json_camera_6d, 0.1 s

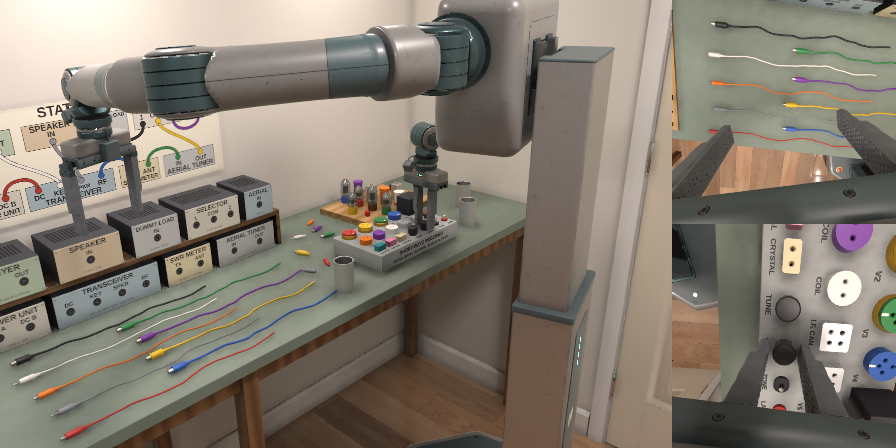R 259 -3 1813, 4 93 38, -64 -27 72, 36. L -452 -15 1241, 3 93 37, 51 -34 79, 128. Base. Camera 1577, -3 -93 -37
{"right": {"position": [0.259, -0.003, 1.813], "rotation": [-0.768, 0.266, -0.583, -0.639, -0.268, 0.721], "gripper": 0.036}, "left": {"position": [-0.452, -0.015, 1.241], "rotation": [-0.859, -0.163, 0.485, 0.511, -0.337, 0.791], "gripper": 0.128}, "base": [0.000, 0.000, 0.000]}

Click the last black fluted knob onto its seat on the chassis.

{"right": {"position": [0.257, -0.025, 1.808], "rotation": [-0.771, 0.264, -0.579, -0.636, -0.269, 0.723], "gripper": 0.036}, "left": {"position": [-0.452, -0.015, 1.241], "rotation": [-0.859, -0.164, 0.485, 0.511, -0.337, 0.791], "gripper": 0.128}, "base": [0.000, 0.000, 0.000]}
